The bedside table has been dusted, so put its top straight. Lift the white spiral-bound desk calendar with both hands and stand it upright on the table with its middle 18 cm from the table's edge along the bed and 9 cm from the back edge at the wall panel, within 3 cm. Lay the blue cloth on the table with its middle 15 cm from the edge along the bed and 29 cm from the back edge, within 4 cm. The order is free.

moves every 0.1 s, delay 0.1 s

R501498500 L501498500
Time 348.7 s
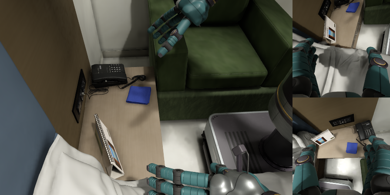C550 R512634444428565475495531595201t500381732i537616735m500616735r463616735e596478508 L529657309450566556587537533201t500620732i537383734m500383734r463383734e588491244

Lt500487506i500507503m500507503r500507503
Lt500440517i500522509m500522509r500522509
Lt500389511i500571516m500571516r500571516
Lt500354483i500586512m500586512r500586512
Lt500372462i500578502m500578502r500578502
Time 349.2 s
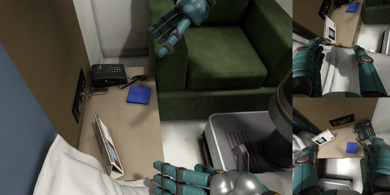C550 R512634444428565475495531595201t500381732i537616735m500616735r463616735e596477508 L529657309450566556587537533047t500520747i537444751m500444751r463444751e588491244

Li500541498m500541498r500541498
Lt500459474i500514498m500522497r500513498
Lt500467477i500504500m500526497r500504500
Lt500474481m500531497
Rt500512505i500494503m500494503r500494503 Lt500473479m500527498
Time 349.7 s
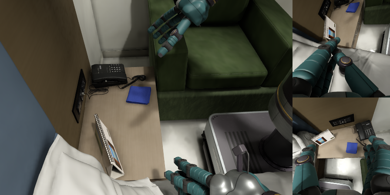C550 R512634444428565475495531595201t500381732i537616735m500616735r463616735e596477508 L529657309450566556587537533000t500471731i537484749m500451753r463484749e588491244

Rt500550516i500470511m500470511r500470511 Lt500473478m500531497
Rt500602513i500436516m500436516r500436516 Lt500472477m500531498
Rt500640489i500418511m500418511r500418511 Lt500472477m500531497
Rt500636461i500430503m500430503r500430503 Lt500473477m500535496
Ri500461499m500461499r500461499 Lt500473476m500529498
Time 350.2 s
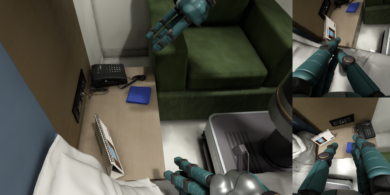C550 R512634444428565475495531595000t500516737i537534751m500536751r463534751e596478508 L529657309450566556587537533000t500472730i537486749m500452753r463486749e588491244

Ri500482498r500482498 Lt500475477m500527498
Rt500533477i500492499m500477498r500492499 Lt500473475
Rt500531477i500495499m500472498r500495499 Lt500468471m500527498
R497501497500499501500t500527479m500472498 L498498502501497500500m500516499
R493504493501498501500t500527478m500471498 L495497505501493501500t500469473m500525498
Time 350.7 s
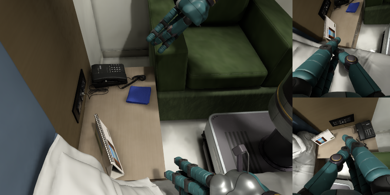C550 R511634443428564475495531595000t500531730i537515749m500552753r463515749e596478508 L529657310449566556586537535000t500474729i537486749m500452753r463486749e588491244

R488507490501497501500t500528476m500467497 L492497509502488501500t500472476m500516499
R484508487501496501500m500473498 L489496511503485501500t500471475m500526498
R481511484502495502500t500527476 L488495513503483502500t500468472m500517499
R479512482502494503500t500528474 L487494513503482502500t500470475m500526498
R478513481502494502500t500529472m500474499 L487495513503482502500t500468474m500517499
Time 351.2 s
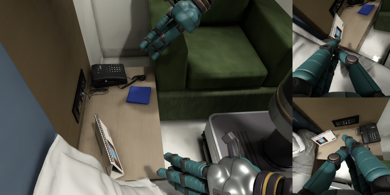C550 R502641435428563470486529595000t500532728i537514749m500552753r463514749e587487506 L522655315434563542573536558000t500475729i537486749m500452753r463486749e584495246

R477512481502494502500t500525475 L487494513504482502500t500468473m500526498
R477512480502494502500t500521479m500474499 L487495513504482502500t500471475m500517499
R478513481502494502500m500475499 L486495514503481502500t500472476m500526498e476516519
R478513481503494503500t500524478m500484500 L486495515503481501500t500471475m500517499e475517523
R478513481503494503500t500524479m500484499 L486494514503482502500t500471476m500525498e476518523
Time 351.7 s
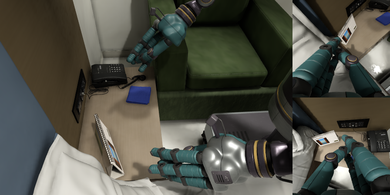C550 R489649425429561464473524593000t500529727i537514749m500551753r463514749e576498502 L514653321422559521548533582000t500475729i537486749m500453753r463486749e573502255

R478512481502495502500t500524479 L486495513503482502500m500516499
R478512482502495502500t500524479m500481499 L486495514504482502500m500525498
R478513482502494502500t500522481 L485495514504482502500m500517499
R478514482502494502500t500522480m500480500 L484496513503481502500m500526498
R478514483502495502500t500523480e482521485 L483497513503481502500m500517499
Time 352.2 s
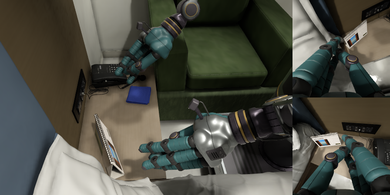C550 R476657414431559458462520590000t500532725i537514749m500552753r463514749e568509497 L506652327418557497517528594000t500475729i537486749m500452753r463486749e562511267

R479515483502495502500t500522481 L483498513503482503500m500525498
R479515484502496502500m500480499 L483499512504482503500t500471476m500517499
R479516485502496502500m500478499 L483500511504482502500m500526498
R479516485502496502500t500521483m500480500 L481501510503482502500m500517499
R481517487502496502500 L480504508503482502500m500525498
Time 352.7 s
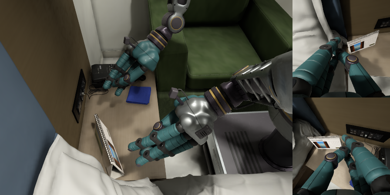C550 R464667405433558454453516587000t500532725i537514749m500554753r463514749e561522491 L496652332422556472482523596000t500475729i537486749m500452753r463486749e554523280

R482518488502497502500t500522483m500481500 L479508506503483502500m500517499
R482519490502497502500t500522483m500481499 L477513502503483502500m500526498
R484517491501497501500m500483499 L475518498504483502500m500517499
R487514493501498501500t500521484m500480498 L473523495504484502500m500526498
R490510495t500525479m500479498 L477522494503487502500m500517499
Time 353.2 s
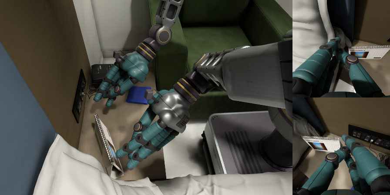C550 R454677399435558450447512584000t500534724i537514749m500554752r463514749e558536488 L483662332434557451450517585000t500475729i537486749m500452753r463486749e549539291

R493507496501500501500t500522482m500477498 L483516494502492502500m500526498
R497503498t500516486 L490508496502496502500m500517499
Rt500519484m500476499 Lm500526498
Rt500517485 Lt500471476m500516499
Rt500520482m500476500 Lt500472476m500526498
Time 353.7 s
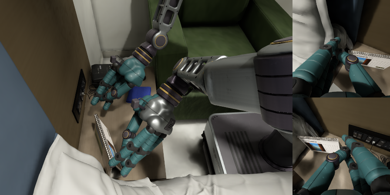C550 R452679398435558451447511584000t500536723i537514749m500555752r463514749e557539486 L478667330438557446442514580000t500474729i537486749m500452753r463486749e549545295

R500499500 Lt500471476m500516499
Rt500517485m500475499 Lt500472477m500526498
Rt500519484m500475499 Lt500471476m500517499
Rt500524480m500478499 L501497499t500472477m500526498
Rt500518485m500478498 Lt500471476m500517499
Rt500521483m500477498 Lt500472477m500526498
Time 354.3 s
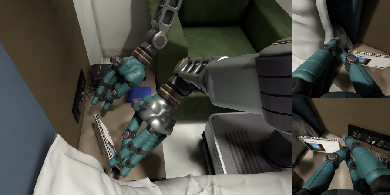C550 R452680399435558451447511584000t500536723i537514749m500556752r463514749e557539486 L478667330438557446443514581000t500474729i537486749m500452753r463486749e549544294

Rt500516487m500475497 Lt500471476m500517499
Rt500517485m500476498 Lt500472477m500526498
R500499498t500518485m500475498 L499499500t500471476m500517499
R494503495500499500500t500522481m500475499 L494503499t500472477m500527498
R489508491t500516485e497519493 L489507499500499500500t500471476m500517499
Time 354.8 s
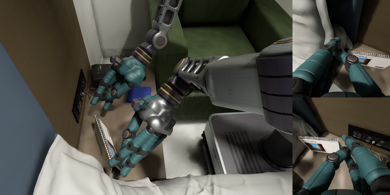C550 R452680398435558451447511584000t500538722i537514749m500554751r463514749e556541486 L478667330438557446443514581000t500474729i537486749m500451753r463486749e549545295

R486510490500499500500t500518484m500473499e497522492 L486510499t500472477m500526498
R486509489500498501500t500515486m500474500e497523491 L486510500t500471476m500517499
R486509490t500518484m500475500e498524491 L486508499500500500500t500472477m500527498
R487509490t500516486 L486508499t500470477m500519499
R489509489500500500500t500520483m500476499 L487509500501500500500t500469478m500529498
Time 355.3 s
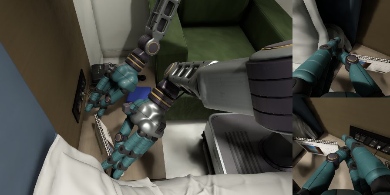C550 R444686393437558449444512582000t500536723i537514749m500557752r463514749e555552482 L470673330439557444441515580000t500474729i537486749m500452753r463486749e548550299

R491507488500499501500t500520483m500477499 L488509500t500468478m500525498
R496504490t500517486m500476498 L490508501501500501500t500470478m500530497
R501500490t500518485 L493506503t500470476m500520499
R504498490t500519485m500475497 L496504504500500500500t500471476m500530497
R504498491t500522481m500476498 L498503504t500472476m500520499
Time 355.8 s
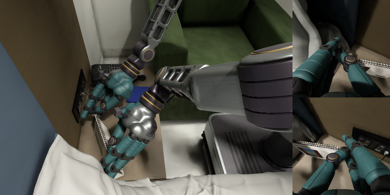C550 R441690388437557448443512581000t500537723i537514749m500555752r463514749e554557478 L464678331440557444440514579000t500472729i537486749m500449753r463486749e548554303

R503498494t500517486m500475499 L499501503t500472475m500529498
Rt500517485m500473499 Lt500473475m500519499r500497500
Rt500515487 Lm500528498r500497500
Rt500517485m500474499 L501498500t500469473m500518499r500499500
Rt500515487 Lt500470475m500527498r500502499
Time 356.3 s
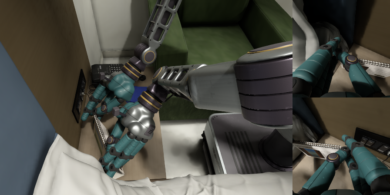C550 R441690386437557448443511582000t500538722i537514749m500556752r463515749e553555477 L463679332440557444440515579000t500474729i537486749m500451753r463483749e548555304

Rt500517485 Lm500518499
R502497499t500515487m500474498 Lt500469474m500527498
R502496499t500518485 Lt500470475m500518499r500501500
Rt500521481 Lm500527498r500502500e501504499
Rt500516485m500475499 Lt500469474m500518499r500501500
Rt500518484m500474499 Lt500470475m500527498
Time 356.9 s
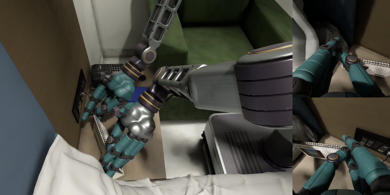C550 R442689386437557448443511582000t500538722i537514749m500556751r463515749e553555477 L463679332440557444441515579000t500474729i537486749m500451753r463485749e548556303

Rt500515486 Lm500518499
Rt500517485m500475499 Lt500469474m500527498
R502498498t500515487 L500498502t500470475m500518499
R503497496t500518486m500475498 L500499503m500527498
R503497495t500515488 L500499503t500469474m500518499
Rt500519484r500498499 L499499503t500470475m500527498
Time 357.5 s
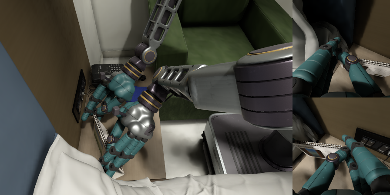C550 R442689385436557448443511582000t500538722i537514749m500555751r463517749e552554476 L463679332440557444440515579000t500474729i537486749m500451753r463483749e548556304

R502497496t500524478m500474499 Lm500518499r500504500
Rt500521481m500473499r500496499 L500498502t500469474m500527498r500506499
Rt500528474m500473499r500495499 Lt500470475m500518499
R502496496t500530478m500473499r500494499 L500497502m500527498r500509498
R502492496t500528475m500473498r500493498 L500493502t500469474m500518499r500507498
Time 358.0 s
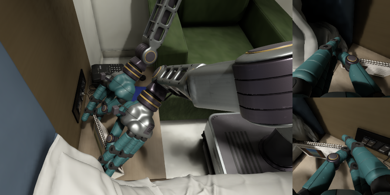C550 R442689385436557448443511582000t500540721i537514749m500558752r463519750e552553475 L463679333440557444441515579000t500474729i537486749m500451753r463481750e548556305

R501487497t500517485r500491498 L500488503t500470475m500527498r500508498
R501481500t500513486m500468498r500489497 L500483505m500518499r500509498
R501479503t500512488m500469498r500489497 L500481509t500469474m500527498r500511497
R502480507t500515486m500469497r500488497 L500481513t500470475m500518499r500512497
R501483509t500518484m500472498r500488497 L500484515m500527498r500514497
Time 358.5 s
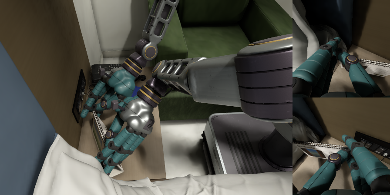C550 R442682387436557449444510582000t500541721i537514749m500557751r463518749e552545478 L463672335440557444441515579000t500474729i537486749m500451753r463480750e547551305

R502486507t500521481m500470498 L499486514t500469474m500518499r500514497
R501489503t500523479m500472499r500487497 L499490510t500470475m500527498r500515496
Rt500527479m500468498r500486497 Lm500518499
Rt500525480m500471500r500485497 Lt500469474m500527498r500515496
Rt500517483m500468499r500483496 Lt500470475m500518499
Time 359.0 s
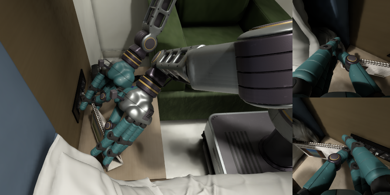C550 R442678391436558449443510582000t500544720i537514749m500561751r463519750e554543481 L462668339440557444441516579000t500474728i537486749m500451753r463483749e546549307

Rt500511487m500467499 Lm500527498r500515496
Rm500467498r500483496 Lt500469474m500518499
Rt500515486m500470498r500483495 Lt500470475m500527498r500516496
Rt500519484m500471498 Lm500518499r500517495
Rt500521482 Lt500469474m500527498r500518495
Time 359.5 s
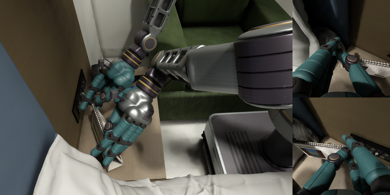C550 R442678391436558449443510582000t500540721i537514749m500557751r463516749e554543481 L462668339440557443441516579000t500474728i537486749m500451753r463482749e546549307

Rt500523479m500471498r500484495 L501499504t500470475m500518499
Rt500527479m500470498r500483495 Lm500527498r500518495
Rt500524481 Lt500469474m500518499
R503497494499500499500t500515486m500470498r500483495 Lt500470475m500527498
Rt500511488m500466497r500482495 Lm500518499r500519495
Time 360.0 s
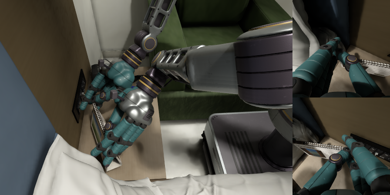C550 R442678391436558449443510582000t500544720i537514749m500562751r463516749e554543481 L462668339440557443441516579000t500474728i537486749m500451753r463483749e546549307

Rt500511489 Lt500469474m500527498
Rt500513488m500470498 Lt500470475m500518499
Rt500516485m500467498 Lm500527498r500520494
Rt500518483m500471499 Lt500469474m500518499
R502497494t500520481m500467498r500482495 L499498504502501501500t500470475m500527498r500520494
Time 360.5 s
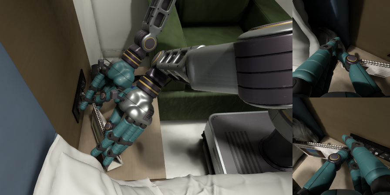C550 R442678391436558449444510582000t500542720i537514749m500558750r463516749e554543481 L462668339440557443441516579000t500474728i537486749m500451753r463484749e546549307

R502497497499503500500t500522478m500471500 L494498505502503501500m500518499
R503497500499507500500t500526480m500468499r500481495 L489499505502506501500t500469474m500527498
R501497502499510500500t500523483m500470499 L481499505502510500500t500470475m500518499
R500498506499513499500t500520485m500470498 L475499507502514500500m500527498
R501499507499516499500t500512487r500481495 L472499509502516501500t500469474m500518499
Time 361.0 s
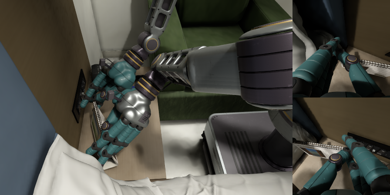C550 R441678394431557456453510588000t500544721i537514749m500563751r463515749e550536473 L456668340434557450450517585000t500474728i537486749m500450753r463486748e547546305

R500501508499517500500t500511488 L471502510503516500500t500470475m500527498
R499505506500515500500t500512487m500467498 L474507510503515500500m500518499
R500509504500513500500t500516485m500468497r500484495 L479510509503513500500t500469474m500527498r500517495
R501511500500508500500t500513489m500470497 L488511508502509500500t500470475m500518499
R501511496500504499500m500468497 L496511506m500527498r500515496
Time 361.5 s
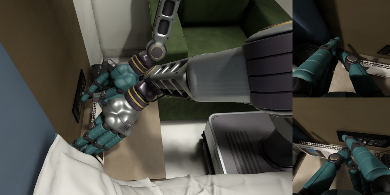C550 R441682401422557475477510597000t500542720i537514749m500558750r463511748e545535462 L441672343424557468473516595000t500474728i537486749m500451753r463488748e547546301

R500509496t500513488m500471499r500487496 L501511506t500469474m500518499r500514496
R501508495m500467498r500488496 L503511504t500470475m500527498r500514496
R501508495m500471499 L503510503m500518499r500514496
R501507495t500513487m500469499r500489497 L502509503t500469474m500527498r500513496
R501503496t500514486m500472500 Lt500470475m500518499
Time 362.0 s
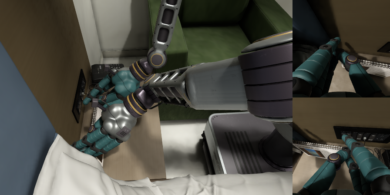C550 R441689401422558477479510597000t500541721i537514749m500558751r463512748e545540460 L441679344423557470475516595000t500474728i537486749m500450753r463488748e547550302

Rt500516486m500471499r500489497 Lm500527498r500512497
Rt500519484m500473499 Lt500469474m500518499
Rt500522482m500474498r500490497 L502500503t500470475m500527498r500511497
R501498497t500517486r500491497 L502500502m500518499
R501498501498500500500t500513489m500473498 L502499498502500500500t500469474m500527498
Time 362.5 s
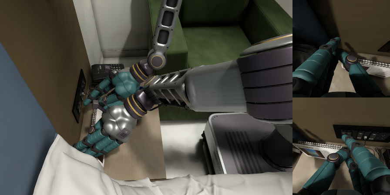C550 R441690401422558477479510597000t500541721i537514749m500559751r463512748e545541460 L440680344423557470475516595000t500474728i537486749m500450753r463487749e547551302

R500498507t500514488m500471498r500492498 L502499493t500471475m500518499
R500498511t500512490m500471497 L502498489502500500500t500470475m500527498r500508497
R500498514m500473497r500496499 L504497487502500500500t500469474m500518499
R505495515499500501500m500473498r500501500 L510491489t500471475m500527498r500496501
R511490514m500469498r500508502 L517486493t500470475m500518499r500490503
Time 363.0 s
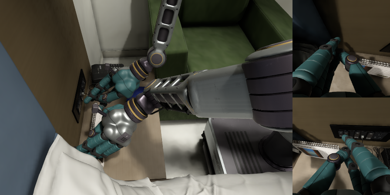C550 R441690406422558476479511597000t500541721i537514749m500556750r463505746e547541466 L442679340423558472475513596000t500473728i537486749m500450753r463497745e548548296

R520483511t500512489m500472499r500509502 L524481498t500470474m500527498r500490503
R528478508499500500500m500469498r500507502 L528478500t500471475m500518499r500493502
R532476506t500512488m500473500 L529478501t500470475m500527498
R530476505m500471499e505476509 L527479500500499500500t500470474m500518499
R524481504m500474500e504480506 L522483499t500471476m500527498
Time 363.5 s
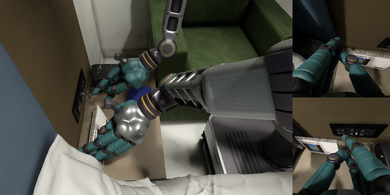C550 R454680412422557476479512597000t500539721i537514749m500557751r463515749e550529474 L455669339423557473476513596000t500473728i537486749m500450753r463486748e550538290

R518486503m500475499e504487506 L516488499t500471475m500518499
R510493502e502496503 L509494500t500470474m500528498
R503496500t500517486e501502503 Lt500471476m500518499
Rm500475498 L500498499t500471475m500527498e500506500
Rt500517487 Lt500470474m500518499e500505500
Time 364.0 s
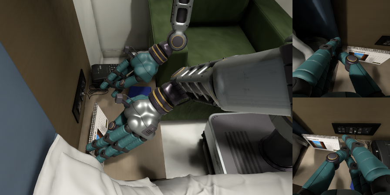C550 R460675413422557476479513597000t500538722i537514749m500556752r463515749e552525477 L461665339423558472475513596000t500473728i537486749m500450753r463486749e550535288

Rm500475498 Lt500471476m500528498
Rt500503497i500506501m500496499r500506501 Lt500471475m500518499
Rt500486505m500510498 Lt500470474m500528498
Rt500487505i500506501r500506501 Lt500471476m500518499
Rt500488505i500506500m500509498r500506500 Lt500471475m500528498
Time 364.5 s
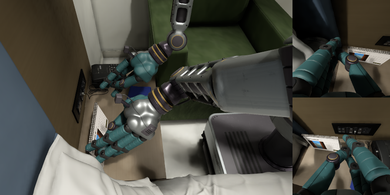C550 R460675413422557475479513597000t500534723i537519750m500561750r463520750e552525477 L461665339423558472475513596000t500473728i537486749m500450753r463486749e550536288

Rt500488504i500506500m500508498r500506500 Lt500470474m500518499
Rt500489504i500506500m500507498r500506500 Lt500471476m500528498
Rt500489503i500506500m500507498r500505500 Lt500471475m500518499
Rt500489503i500506500m500507498r500502500 Lt500470475m500528498
Rt500490503i500506500m500506498r500500499 Lt500471476m500518499
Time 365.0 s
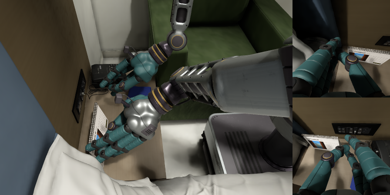C550 R460675413422557475479513597028t500517729i537528750m500573747r463527750e552525477 L461665339423558472475513596000t500473728i537486749m500450753r463486749e550536288

Rt500490503i500506500m500506498r500498499 Lt500471475m500528498
Rt500490502i500506500m500505498r500497499 Lt500470475m500518499
Rt500490502i500506500m500502499r500496499 Lt500471476m500528498
Rt500490502i500506500m500498499r500496499 Lt500471475m500518499
R502499501t500490501i500506499r500497499 L503497500t500470475m500528498
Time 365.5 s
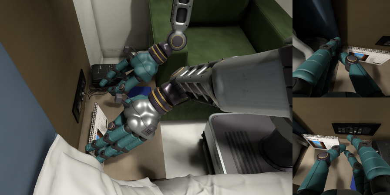C550 R460675413422557475479513597049t500502732i537537750m500580744r463524748e552525477 L461665339423558472475513596000t500473728i537486749m500450753r463486749e550536288

R508502506501502497500t500490501i500506499m500497499r500497499 L510490500t500471476m500518499
R514505513502504495500t500491501i500506499m500496499r500497499 L519482501t500471475m500528498
R517505517503506494500t500491501i500506499m500495499r500497499 L529474501t500470475m500518499
R519508520504507493500t500491501i500506499m500495499r500498499 L534470501t500471476m500528498
R521510520504507492500t500491501i500506499m500495499r500498499 L536468500t500471475m500518499
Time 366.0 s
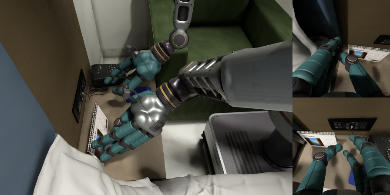C550 R466678419425563482486511598055t500488734i537545748m500572743r463519747e551521475 L471657340423558473476512596000t500473728i537486749m500450753r463486749e552527285

R521510520504506492500t500491500i500505499m500495499r500498499 L536469499t500470475m500528498e505480491
R520509520504507491500t500491500i500505499m500495499r500497498 L537472494501500499500t500471476m500518499
R519509521504507491500t500490500i500505499m500495499 L538475487501501499500t500471475m500528498
R518510518503506492500t500490499i500505499m500495499r500497498 L538478478502502499500t500470475m500518499
R518512518503506493500t500492498i500505499m500495499r500496498 L537484473503503498500t500471476m500528498
